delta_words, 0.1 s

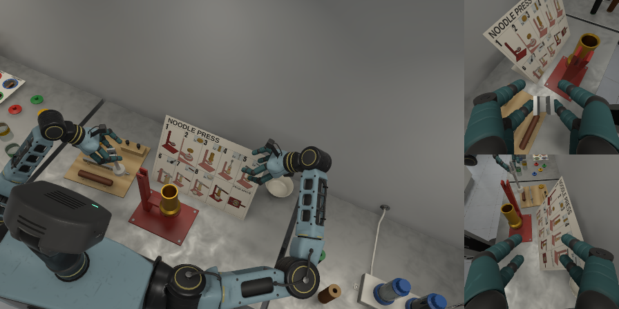R 186 901 573, -63 71 32, 46 0 89, 58, tips 19 -37 131, 19 37 131, -19 38 131, -19 -37 131. L -265 982 641, 63 76 17, 18 7 -98, 48, tips 19 32 131, 19 -32 131, -19 -17 131, -19 22 133. Base. Camera 1281, 11 82 56, 99 -13 0

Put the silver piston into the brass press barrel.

R right 0 tipaway 0 open 1t500499500i500500500m500500500r500500500 L right 60 up 42 near 1 tipaway 1 cw 7 tipleft 1 open 1t500500500i500500500m500513495r500488497 B500500500
